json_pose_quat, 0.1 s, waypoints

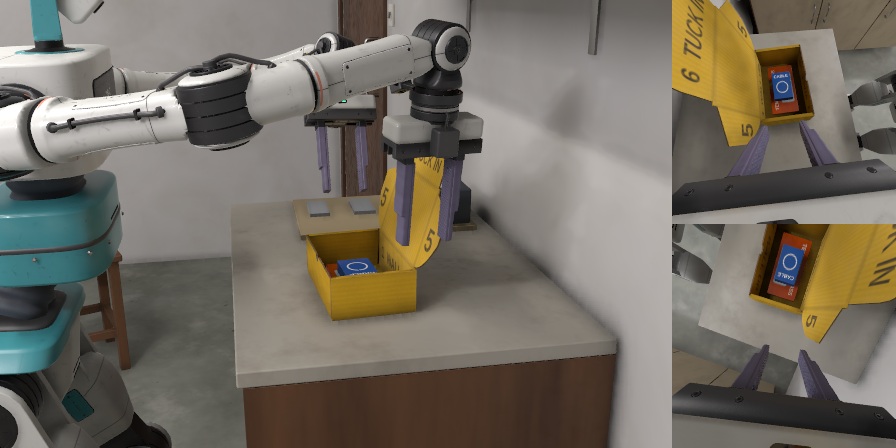R 598 -258 1002, -5 7 -100, 97 22 -3, 55. L 537 79 988, -1 -46 -89, -100 -7 5, 57. Base. Camera 342 -1226 1337, 13 94 -31, 99 -14 -2
{"right": {"position": [0.598, -0.258, 1.002], "rotation": [0.041, -0.624, -0.780, -0.014], "gripper": 0.055}, "left": {"position": [0.537, 0.079, 0.988], "rotation": [0.177, 0.713, -0.660, 0.154], "gripper": 0.057}, "base": [0.000, 0.000, 0.000]}

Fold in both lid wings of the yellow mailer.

{"right": {"position": [0.619, -0.250, 1.004], "rotation": [0.032, -0.658, -0.752, 0.013]}, "left": {"position": [0.562, 0.137, 0.996], "rotation": [0.178, 0.716, -0.659, 0.146]}}
